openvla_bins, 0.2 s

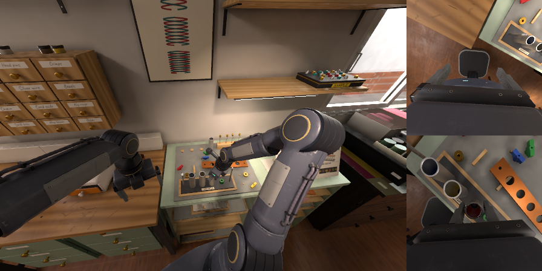R 49 216 746, -29 61 74, 54 -53 65, 43. L -214 195 494, 0 78 63, 88 -30 37, 110. Base. Camera 739, 0 -77 -63

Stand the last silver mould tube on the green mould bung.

128 124 125 128 128 128 113 128 128 128 128 128 128 255 128 128 128
